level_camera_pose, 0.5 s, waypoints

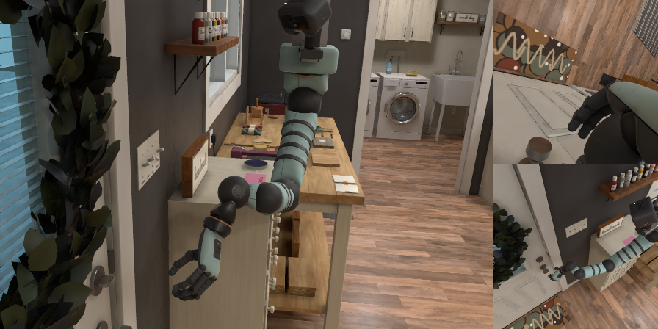R -130 579 921, -83 55 -7, 43 56 -71, 40, tips 15 20 124, 23 74 125, 5 75 125, -13 75 122, -34 75 109. Base. Camera 1599, 1 31 95, 100 -4 0
R467645480417555493543556429040t500500500i500500500m500500500r500500500l500500500 B500500500

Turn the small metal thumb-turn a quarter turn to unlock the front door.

R452642474402510485516586451040
